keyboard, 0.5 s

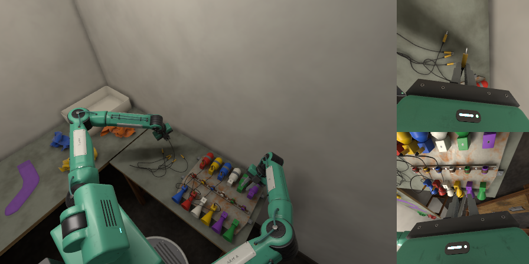R 263 950 447, -49 85 -20, 78 32 -54, 22. L -186 972 785, 17 96 24, 82 -27 51, 10. Base. Camera 1145, 1 76 66, 100 -1 0

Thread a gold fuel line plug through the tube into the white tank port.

L> a71 r123 s19 i17 e13 l4 x10
